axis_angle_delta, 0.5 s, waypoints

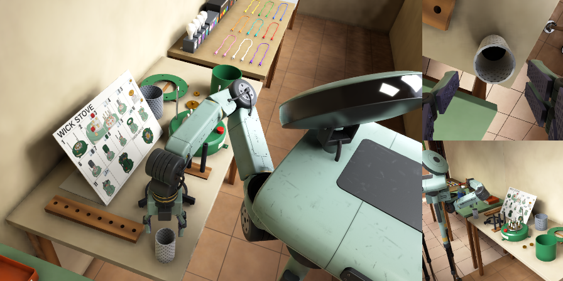R 442 147 150, 0 0 -100, -75 -66 0, 74. Base. Camera 93 538 959, 39 -63 -67, -80 -60 10

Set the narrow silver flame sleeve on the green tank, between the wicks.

position: 0.0 -0.3 -5.5; rotation: 1.00 0.08 0.05 0.5
base: 0.0 0.0 0.0
